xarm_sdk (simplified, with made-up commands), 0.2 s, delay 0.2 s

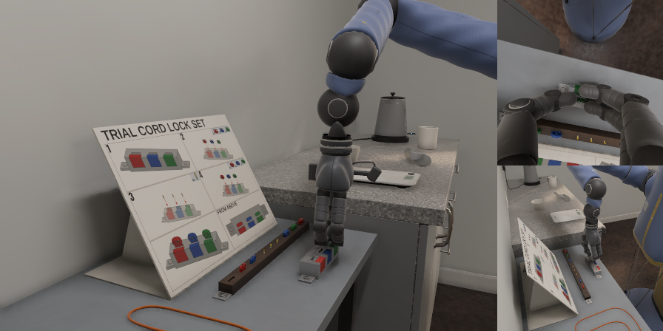R 472 111 34, 0 0 -100, -44 90 0, 7, tips 0 -17 159, 15 7 159, -15 17 161. Camera 47 806 334, 67 -72 -18, -73 -69 1
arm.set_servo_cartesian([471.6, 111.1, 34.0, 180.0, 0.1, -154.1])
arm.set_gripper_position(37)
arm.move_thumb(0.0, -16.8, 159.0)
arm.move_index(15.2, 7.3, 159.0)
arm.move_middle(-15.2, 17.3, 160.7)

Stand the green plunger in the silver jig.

arm.set_servo_cartesian([471.7, 111.2, 34.1, 180.0, 0.1, -154.1])
arm.set_gripper_position(26)
arm.move_thumb(0.0, -15.8, 159.0)
arm.move_index(15.2, 8.0, 158.3)
arm.move_middle(-15.2, 16.3, 160.7)
